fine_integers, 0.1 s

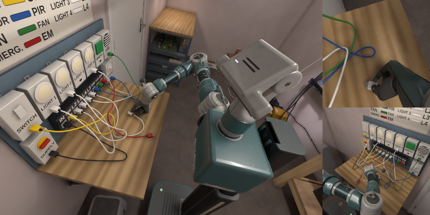R 442 -309 29, 69 27 -67, -47 -54 -70, 1, tips 13 35 123, 17 56 124, 7 45 63, -10 43 56, -22 42 51. Base. Camera 253 312 738, 3 -71 -71, -97 -19 15
44243,-30949,2871,-22148,10199,-7437,82,1295,3480,12271,1665,5607,12378,662,4517,6258,-1022,4277,5602,-2178,4170,5087,0,0,0

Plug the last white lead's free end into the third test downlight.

44246,-30945,2838,-22160,10216,-7419,0,1724,5321,11550,1926,3936,11606,658,4522,6255,-1036,4304,5594,-2111,4111,5103,9,-11,-4
